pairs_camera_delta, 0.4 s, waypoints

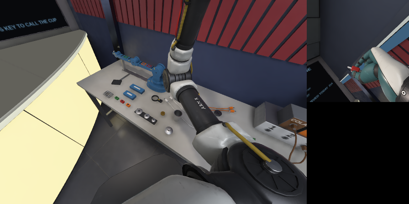R 59 -446 189, -79 -57 21, 60 -78 15, 3, tips 17 35 124, 16 59 125, 7 46 62, -10 43 55, -22 42 50. Base. Head -25 48. Camera 600, 1 -64 -77

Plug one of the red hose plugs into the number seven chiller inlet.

position x=+3 y=+1 z=-2 rotation rx=+0.1 ry=+0.0 rz=+0.1 grip=-3 thumb thumb_x=+1 thumb_y=+14 thumb_z=-5 index index_x=+2 index_y=-14 index_z=-5 middle middle_x=+0 middle_y=+0 middle_z=+0 ring ring_x=-1 ring_y=+1 ring_z=+0 little little_x=+0 little_y=+0 little_z=+0 | base forward=-35 left=-17 turn_left=-0.4
